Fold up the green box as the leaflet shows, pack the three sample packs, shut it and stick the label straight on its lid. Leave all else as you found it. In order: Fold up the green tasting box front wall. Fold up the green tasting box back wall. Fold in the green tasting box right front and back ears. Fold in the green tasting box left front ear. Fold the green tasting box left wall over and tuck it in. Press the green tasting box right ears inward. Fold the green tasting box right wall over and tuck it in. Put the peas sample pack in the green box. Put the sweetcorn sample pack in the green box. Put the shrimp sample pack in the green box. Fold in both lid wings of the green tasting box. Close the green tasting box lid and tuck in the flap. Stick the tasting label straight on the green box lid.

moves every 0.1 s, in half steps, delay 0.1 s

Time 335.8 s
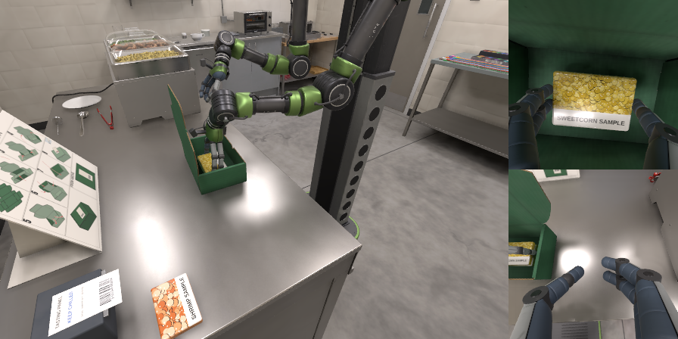C537 R446592499449581471451500587025t500478645i512520646m488521647e547573545 L458625430482598489457502590111t500564646i512436647m488436647e559566440

hold
L503500501t500492501i500508501m500507501
L503496501t500497501i500503501m500502501
L504476501t500501500i500499500m500499500
L505450503t500502500i500497500m500498500
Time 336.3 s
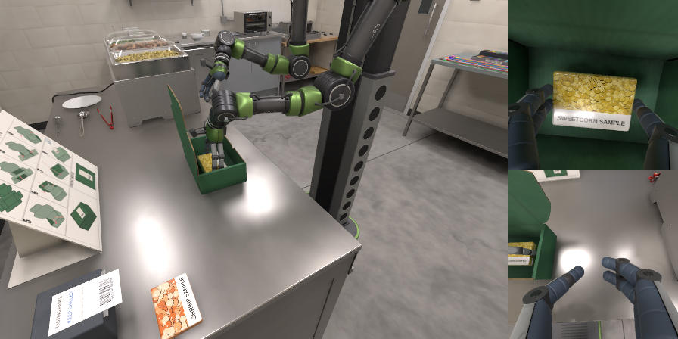C537 R446592499449581471451500587025t500478645i512520646m488521647e547573545 L458625430483598489457502590112t500564645i512436647m488436647e560566440

L507432502t500503500i500497500m500497500
L510426499t500504500i500496500m500496500
L522434476499496498500t500508501i500493500m500492500
L535442446496490495500t500507500
